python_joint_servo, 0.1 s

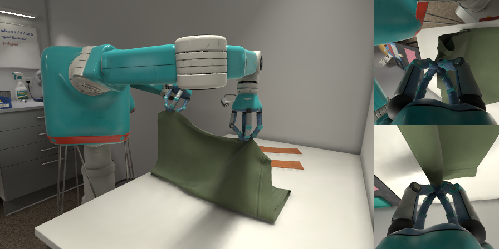R joints 71 70 -61 104 88 -102 70, 445 -357 999, -6 -18 -98, 93 -36 1, 2, tips 0 -9 120, 6 0 118, 0 6 119, -8 0 119. L joints 75 7 -49 89 105 -92 -7, 270 -115 1047, -56 -34 -76, 5 89 -45, 5, tips 0 10 120, 5 0 117, 0 -8 118, -8 0 119. Torso joints 454. Base. Camera 105 -941 1177, 26 94 -21, 96 -26 2
right.servo_j([1.244, 1.222, -1.068, 1.817, 1.544, -1.782, 1.223])
right.gripper.move(0.002)
right.move_thumb(0.000, -0.009, 0.120)
right.move_index(0.006, 0.000, 0.118)
right.move_middle(0.000, 0.006, 0.119)
right.move_ring(-0.008, 0.000, 0.119)
left.servo_j([1.313, 0.128, -0.860, 1.553, 1.835, -1.601, -0.121])
left.gripper.move(0.005)
left.move_thumb(0.000, 0.010, 0.120)
left.move_index(0.005, 0.000, 0.117)
left.move_middle(0.000, -0.008, 0.118)
left.move_ring(-0.008, 0.000, 0.119)
torso.move(0.454)
base.move(0.000, 0.000, 0.000)

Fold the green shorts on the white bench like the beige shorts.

right.servo_j([1.265, 1.163, -1.093, 1.752, 1.531, -1.758, 1.217])
right.gripper.move(0.000)
right.move_thumb(0.000, 0.010, 0.106)
right.move_index(-0.020, 0.000, 0.098)
right.move_middle(0.000, -0.019, 0.098)
right.move_ring(0.018, 0.000, 0.098)
left.servo_j([1.306, 0.180, -0.862, 1.551, 1.822, -1.633, -0.172])
left.gripper.move(0.000)
left.move_thumb(0.000, -0.009, 0.106)
left.move_index(-0.018, 0.000, 0.099)
left.move_middle(0.000, 0.016, 0.099)
left.move_ring(0.018, 0.000, 0.098)
torso.move(0.455)
